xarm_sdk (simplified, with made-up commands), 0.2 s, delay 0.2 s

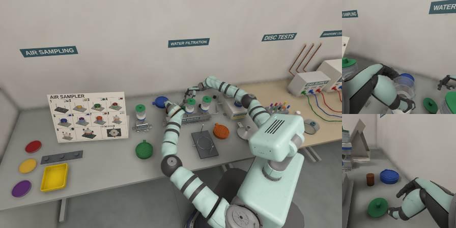R 668 -382 75, -2 54 -84, 100 4 0, 18, tips 13 18 104, 12 61 106, 5 36 62. L 653 -174 181, 6 -74 -67, -100 -8 0, 56, tips 14 -3 105, 18 -72 105, 4 -72 105. Base. Camera 218 492 996, 37 -55 -75, -79 -61 6
right.set_servo_cartesian([667.6, -381.5, 74.9, 180.0, -32.9, 92.4])
right.set_gripper_position(187)
right.move_thumb(12.9, 18.3, 104.4)
right.move_index(12.3, 60.9, 105.5)
right.move_middle(5.2, 36.3, 62.2)
left.set_servo_cartesian([652.6, -174.0, 180.9, -179.7, -47.9, -85.6])
left.set_gripper_position(592)
left.move_thumb(14.4, -3.0, 104.5)
left.move_index(17.5, -71.9, 105.3)
left.move_middle(3.6, -71.6, 105.2)
base.move(0.0, 0.0, 0.0)

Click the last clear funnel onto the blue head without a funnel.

right.set_servo_cartesian([667.8, -381.6, 74.4, 180.0, -33.0, 92.4])
right.set_gripper_position(189)
right.move_thumb(12.8, 18.4, 104.4)
right.move_index(12.2, 60.7, 105.5)
right.move_middle(4.8, 37.1, 62.2)
left.set_servo_cartesian([652.9, -169.1, 188.2, -179.9, -47.8, -85.5])
left.set_gripper_position(816)
left.move_thumb(13.3, 7.1, 104.0)
left.move_index(17.5, -83.8, 105.4)
left.move_middle(3.5, -83.5, 105.2)
base.move(0.1, 0.1, 0.0)
